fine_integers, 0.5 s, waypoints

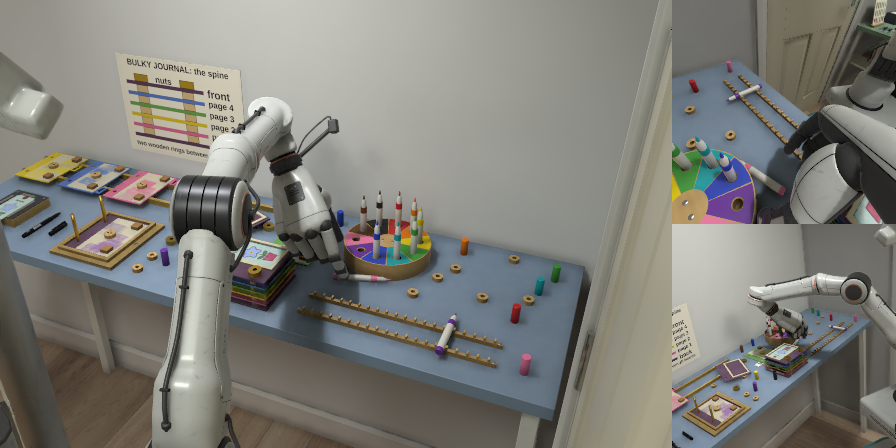R 571 279 69, 42 -14 -90, -58 -80 -15, 59, tips 21 13 177, 21 125 178, 9 62 105, -14 57 94, -30 55 85. Base. Camera -168 -559 811, 56 65 -52, 75 -66 0
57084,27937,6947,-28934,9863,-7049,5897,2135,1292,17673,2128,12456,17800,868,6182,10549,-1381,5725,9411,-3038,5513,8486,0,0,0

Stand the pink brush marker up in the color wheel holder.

57118,27894,6443,-29002,10009,-6645,3199,2191,2761,16190,2333,9976,15625,859,6152,10502,-1385,5732,9431,-3014,5515,8420,-3,4,0
